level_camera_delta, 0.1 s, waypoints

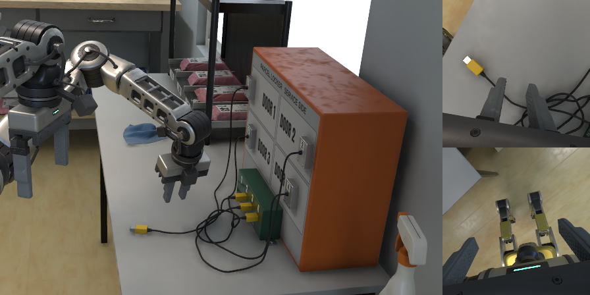R -249 452 883, 0 100 0, -22 0 -97, 110. L -60 691 1278, -17 94 30, 87 0 50, 29. Base. Camera 782, 3 40 91, 100 -7 0

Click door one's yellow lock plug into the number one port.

R500500500 L452516483499420499501 B500500500
